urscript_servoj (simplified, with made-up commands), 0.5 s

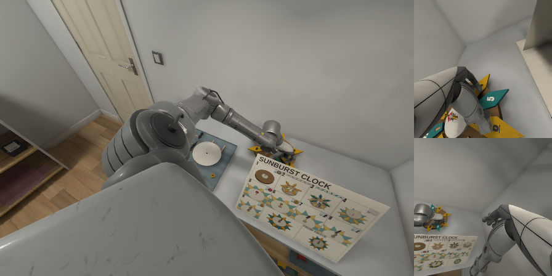R joints 117 48 -65 112 -89 98 -90, 451 2 1464, 0 0 -100, 100 0 0, 104, tips 9 -10 133, 25 112 135, 7 113 135, -11 113 131. L joints 46 52 -76 89 55 -28 25, 657 231 902, -8 -7 -99, -82 57 2, 31, tips 14 -18 122, 16 -82 124, 7 -48 70, -11 -45 62. Torso joints 923. Base. Head 59 50. Camera 98 67 1617, 33 55 -76, 85 -52 0
right: servoj([2.0477, 0.8337, -1.1368, 1.9495, -1.5596, 1.7084, -1.5730])
right: rq_move(0)
right: set_thumb([0.009, -0.010, 0.133])
right: set_index([0.025, 0.112, 0.135])
right: set_middle([0.007, 0.113, 0.135])
right: set_ring([-0.011, 0.113, 0.131])
left: servoj([0.7973, 0.9046, -1.3261, 1.5580, 0.9677, -0.4887, 0.4350])
left: rq_move(178)
left: set_thumb([0.014, -0.018, 0.122])
left: set_index([0.016, -0.082, 0.124])
left: set_middle([0.007, -0.048, 0.070])
left: set_ring([-0.011, -0.045, 0.062])
set_torso([0.923])
set_base([0.000, 0.000, 0.0000])
set_head([1.0221, 0.8671])

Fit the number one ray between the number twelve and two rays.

right: servoj([2.0464, 0.8351, -1.1369, 1.9501, -1.5603, 1.7077, -1.5742])
left: servoj([0.5753, 1.1394, -1.0951, 1.7966, 0.6858, -0.6287, 0.8560])
left: rq_move(192)
left: set_thumb([0.015, -0.022, 0.122])
left: set_index([0.017, -0.079, 0.124])
left: set_middle([0.007, -0.047, 0.079])
left: set_ring([-0.011, -0.043, 0.070])
set_base([0.000, 0.000, -0.0002])
